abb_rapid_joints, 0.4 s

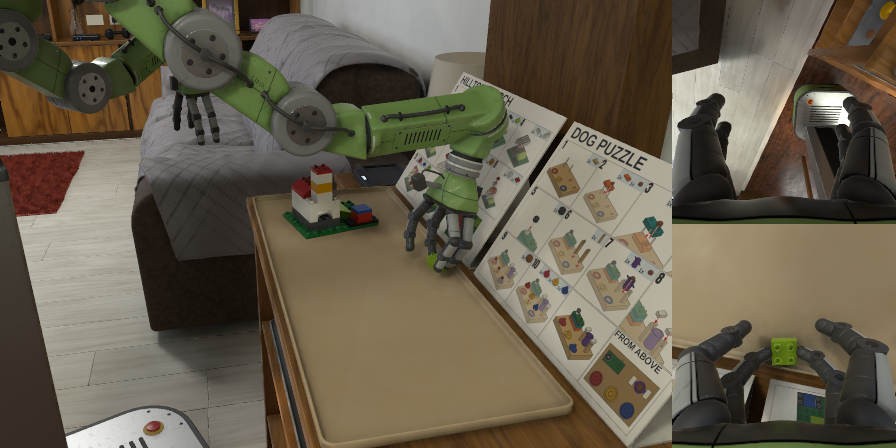R joints 17 44 -5 54 119 145 23, 538 -352 33, -31 4 -95, 14 99 0, 70, tips 19 -43 145, 18 43 146, -18 22 147, -18 -22 147. L joints 22 -36 77 73 64 -153 133, 392 320 122, 0 0 -100, 0 -100 0, 126, tips 18 74 147, 18 -74 147, -18 -74 147, -18 74 147. Torso joints 692. Base. Camera -147 -1058 523, 52 75 -41, 83 -56 0
T_ROB_R: MoveAbsJ [17.2,44.0,-4.5,54.0,119.2,144.8,22.6], vmax, fine, tool0;
T_ROB_R: g_MoveTo 69.7;
T_ROB_R: Set_thumb [18.7,-43.1,145.3];
T_ROB_R: Set_index [18.4,42.6,145.5];
T_ROB_R: Set_middle [-18.4,21.6,147.0];
T_ROB_R: Set_ring [-18.4,-21.6,147.0];
T_ROB_L: MoveAbsJ [21.6,-35.5,77.1,73.2,64.3,-153.0,132.6], vmax, fine, tool0;
T_ROB_L: g_MoveTo 126.1;
T_ROB_L: Set_thumb [18.4,74.0,146.6];
T_ROB_L: Set_index [18.4,-74.1,146.5];
T_ROB_L: Set_middle [-18.4,-74.1,146.5];
T_ROB_L: Set_ring [-18.4,74.1,146.5];
Set_torso [691.9];
Set_base [0.0,0.0,0.0];

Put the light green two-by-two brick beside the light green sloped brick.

T_ROB_R: MoveAbsJ [14.3,39.8,1.6,57.3,108.3,158.6,13.6], vmax, fine, tool0;
T_ROB_R: Set_thumb [18.7,-42.6,146.0];
T_ROB_R: Set_index [18.4,42.9,145.5];
T_ROB_R: Set_middle [-18.4,7.4,142.9];
T_ROB_R: Set_ring [-18.4,-7.6,143.0];
Set_base [-0.1,0.0,0.0];
